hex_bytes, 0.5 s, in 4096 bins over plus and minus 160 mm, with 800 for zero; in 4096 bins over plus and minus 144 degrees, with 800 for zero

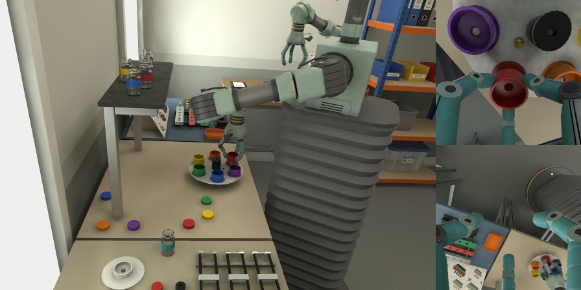R 392 317 1622, 0 100 0, -4 0 -100, 73, tips 0 -44 146, 39 22 146, -38 22 146. L 111 636 1199, 0 100 0, -100 0 -7, 42, tips 0 29 146, 24 -14 146, -26 -15 146. Base. Camera 1539, 3 44 90, 100 -7 0

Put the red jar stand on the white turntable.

8008008008008008007C480080080080080080080080080080180989D800800800CF3800800800800800800800800800800800800
